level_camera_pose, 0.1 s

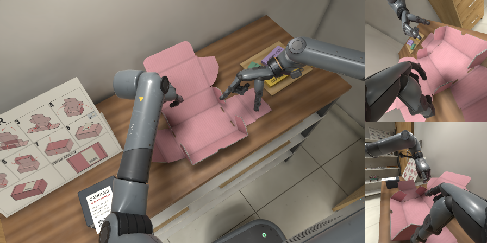R 130 737 467, -36 76 -53, -92 -21 32, 70, tips 18 -13 122, 29 104 124, 6 44 75, -13 40 66. L -121 739 456, -24 97 10, -85 -16 -51, 25, tips 17 -18 107, 27 -75 109, 6 -44 75, -13 -40 67. Base. Camera 858, -7 88 48, 100 7 0
R532684367464576447408479532070t500500500i500500500m500500500r500500500 L470685364476597510415484449025t500500500i500500500m500500500r500500500 B500500500

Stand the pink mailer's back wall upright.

R529685366471583452404478520070t500500501i500502500 Lr500500499
